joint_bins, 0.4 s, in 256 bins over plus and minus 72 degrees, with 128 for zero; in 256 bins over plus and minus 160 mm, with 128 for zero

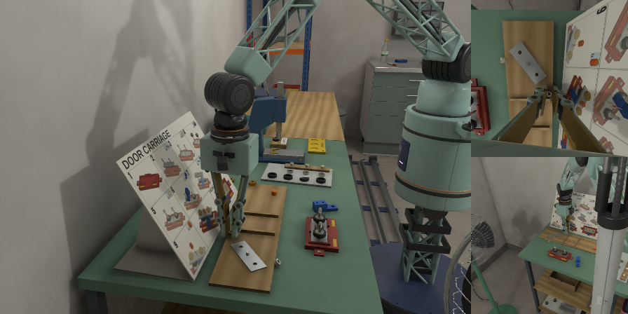R joints -46 58 77 0 44 -36, 680 675 836, 0 0 -100, 99 -13 0, 13. Torso joints 146. Base. Camera 505 1465 1338, 19 -91 -36, -98 -20 -1

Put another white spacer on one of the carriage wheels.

128 126 129 128 129 132 11 128 128 128 128
